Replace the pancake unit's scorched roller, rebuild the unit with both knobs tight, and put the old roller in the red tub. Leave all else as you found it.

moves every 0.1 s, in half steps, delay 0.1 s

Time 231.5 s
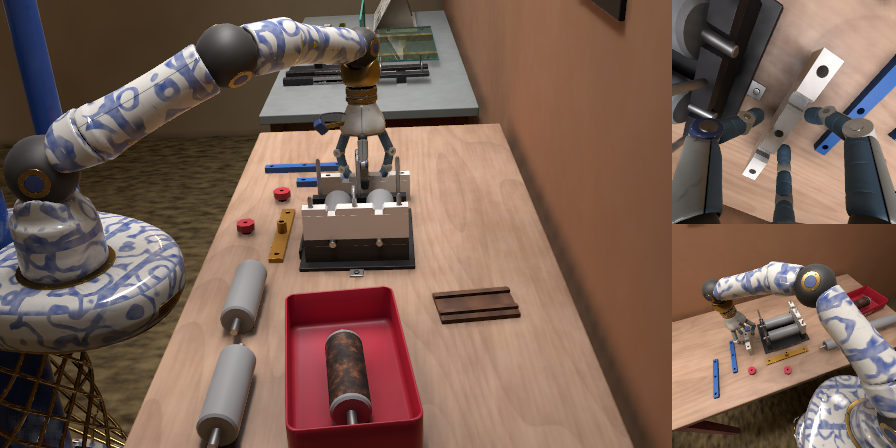C526 R504646591499600491506509599053t500466647i530518647m470517647e453568535

hold
hold
hold
hold
Rt500510500i491495500m508495500
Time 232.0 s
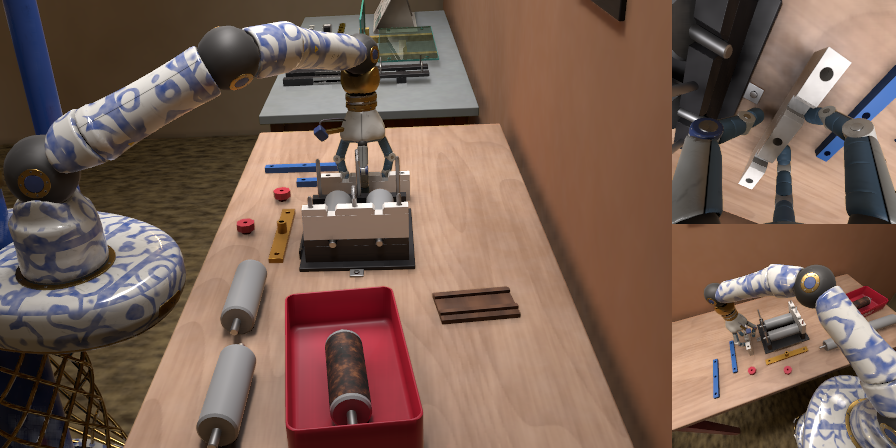C526 R504647591499600491506509599053t500466647i530518647m470517647e453568535

Rt500511502m509495500
Rt500514500i491495500m510494500
Rt500516497i494496500
Rt500518495
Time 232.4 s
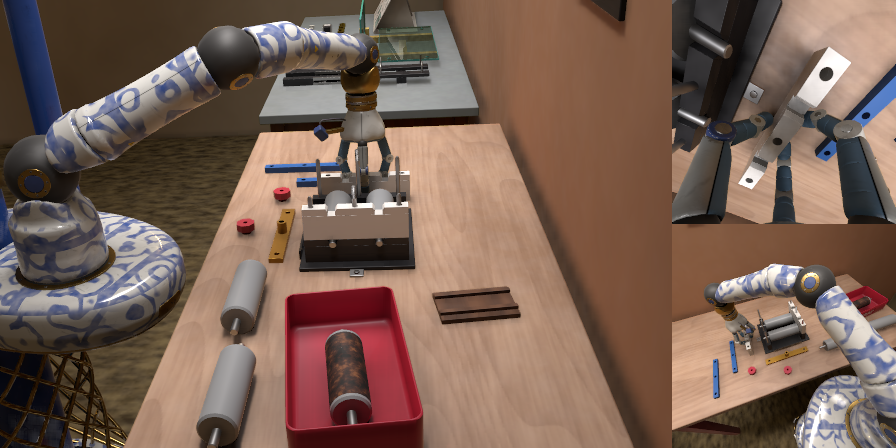C526 R504647591499600491506509599031t500479647i521513647m479512647e453568535

Rt500518494i495497499m505497498
Rt500518494i493493498m507493497
Rt500518493i491488496m509488495
Rt500518492i491484494m510483493
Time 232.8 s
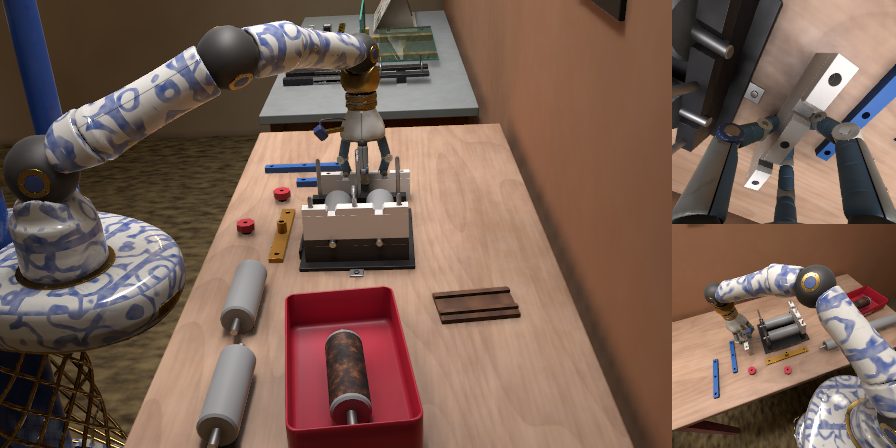C526 R504647591499600491506509599027t500486647i520516648m480516648e453568535

Ri491481493m509480493
Ri491480493
hold
R500498500
